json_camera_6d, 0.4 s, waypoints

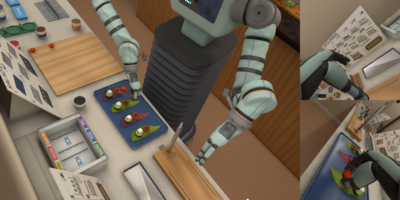R -70 -21 1124, -17 63 76, 34 76 -55, 18, tips 12 24 104, 18 54 105, 3 55 105. L 170 142 741, -17 62 76, 68 -49 55, 81, tips 13 10 103, 18 -89 104, 3 -90 105. Base. Camera 908, 17 -63 -76
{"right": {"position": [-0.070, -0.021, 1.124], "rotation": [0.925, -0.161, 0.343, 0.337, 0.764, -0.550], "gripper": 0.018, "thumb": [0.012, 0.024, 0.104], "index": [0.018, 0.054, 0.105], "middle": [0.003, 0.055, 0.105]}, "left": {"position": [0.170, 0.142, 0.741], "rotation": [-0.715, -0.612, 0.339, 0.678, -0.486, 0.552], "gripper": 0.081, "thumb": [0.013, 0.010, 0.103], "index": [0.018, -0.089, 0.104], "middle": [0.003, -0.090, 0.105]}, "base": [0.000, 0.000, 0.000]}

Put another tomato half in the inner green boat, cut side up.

{"right": {"position": [-0.074, -0.002, 1.145], "rotation": [0.925, -0.161, 0.344, 0.338, 0.763, -0.551], "gripper": 0.003, "thumb": [0.013, 0.030, 0.103], "index": [0.018, 0.051, 0.104], "middle": [0.003, 0.053, 0.104]}, "left": {"position": [0.170, 0.142, 0.741], "rotation": [-0.715, -0.612, 0.339, 0.678, -0.486, 0.551], "gripper": 0.081, "thumb": [0.013, 0.010, 0.103], "index": [0.018, -0.089, 0.104], "middle": [0.003, -0.090, 0.105]}, "base": [0.000, 0.000, 0.000]}
